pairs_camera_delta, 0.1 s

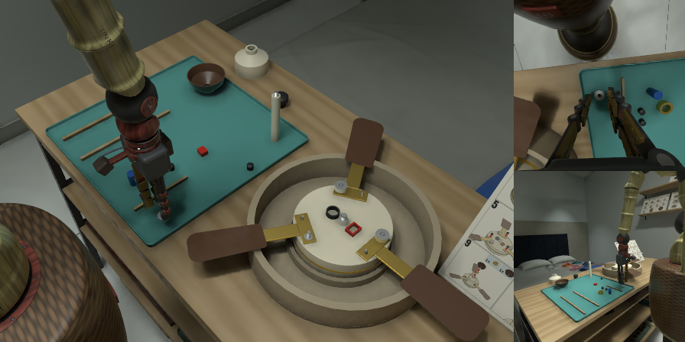R -198 66 1034, 2 67 74, -61 -58 53, 34. Base. Camera 868, -1 -67 -74

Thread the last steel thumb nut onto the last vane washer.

position x=+0 y=+2 z=+4 rotation rx=+0.2 ry=+0.1 rz=+0.2 | base forward=+0 left=+0 turn_left=+0.0
